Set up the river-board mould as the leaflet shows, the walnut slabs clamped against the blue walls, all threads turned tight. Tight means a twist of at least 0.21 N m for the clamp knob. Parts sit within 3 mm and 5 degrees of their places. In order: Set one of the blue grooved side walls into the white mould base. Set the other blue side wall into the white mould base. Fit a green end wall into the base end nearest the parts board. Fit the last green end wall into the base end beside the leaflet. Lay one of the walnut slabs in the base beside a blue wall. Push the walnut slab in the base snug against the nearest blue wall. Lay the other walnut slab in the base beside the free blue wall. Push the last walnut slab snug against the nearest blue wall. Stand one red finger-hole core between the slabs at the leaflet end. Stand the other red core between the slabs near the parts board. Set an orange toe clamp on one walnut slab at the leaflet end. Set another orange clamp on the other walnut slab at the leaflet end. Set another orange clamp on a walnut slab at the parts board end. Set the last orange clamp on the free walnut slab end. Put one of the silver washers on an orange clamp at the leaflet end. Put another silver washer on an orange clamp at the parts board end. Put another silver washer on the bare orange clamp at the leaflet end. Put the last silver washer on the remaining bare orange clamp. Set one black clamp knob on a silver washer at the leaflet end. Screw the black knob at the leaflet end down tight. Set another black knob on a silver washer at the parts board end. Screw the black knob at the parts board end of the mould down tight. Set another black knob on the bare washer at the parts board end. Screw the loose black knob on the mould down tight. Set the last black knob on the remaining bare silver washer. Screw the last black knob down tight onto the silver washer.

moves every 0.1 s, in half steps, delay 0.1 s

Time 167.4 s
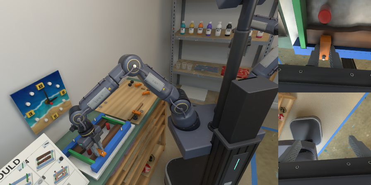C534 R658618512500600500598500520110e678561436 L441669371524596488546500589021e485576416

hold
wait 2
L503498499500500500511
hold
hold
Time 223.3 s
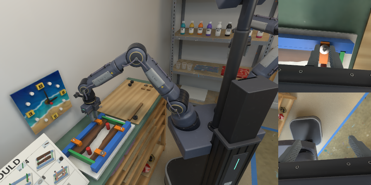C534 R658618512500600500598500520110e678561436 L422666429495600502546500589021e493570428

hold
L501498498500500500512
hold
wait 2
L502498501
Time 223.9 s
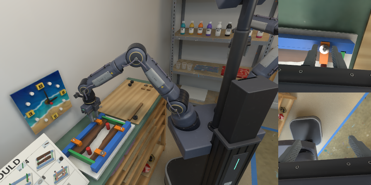C534 R658618512500600500598500520110e678561436 L422666428496600502546500589033e493570428

hold
hold
hold
L501486503
L499476511
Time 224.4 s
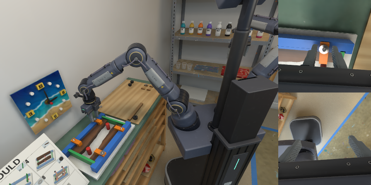C534 R658618512500600500598500520110e678561436 L422666429496600502546500589033e493570428

L498470537502500501500
L495476566501500503500
L492486591503500504500
L491502602503500504500
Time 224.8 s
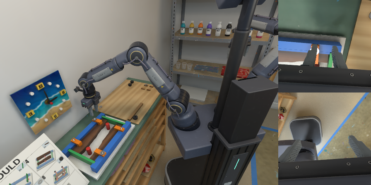C534 R658618512500600500598500520110e678561436 L420660439494600503546500589033e494569429

L491508604503500504500
L492510605502500505500
L491508604
L491510602503500504500
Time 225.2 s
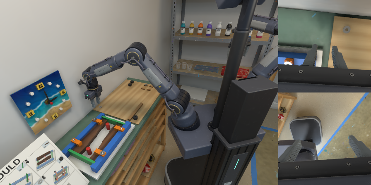C534 R658618512500600500598500520110e678561436 L418662460492600504546500589033e492571436

L492518587503500504500
L496526564
L498526537501500503500
L499522517
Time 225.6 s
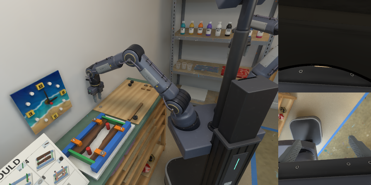C534 R658618512500600500598500520110e678561436 L417667477490599505546500589033e489576444

L501512503
hold
hold
hold
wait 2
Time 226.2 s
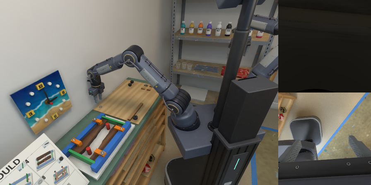C534 R658618512500600500598500520110e678561436 L416669478489599505546500589033e488578446

L500496496
hold
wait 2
L504510497
L504522497
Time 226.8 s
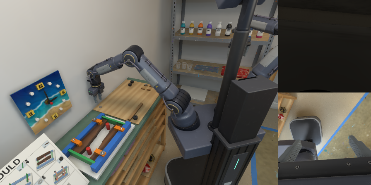C534 R658618512500600500598500520110e678561436 L416669478489599505546500589033e488578446

L501536498
L501542498
L501540498
L503532499
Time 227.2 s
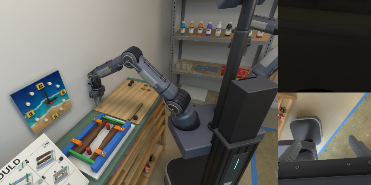C534 R658618512500600500598500520110e678561436 L416676478489599505546500589033e486580447

L501522498
L501514498
hold
hold
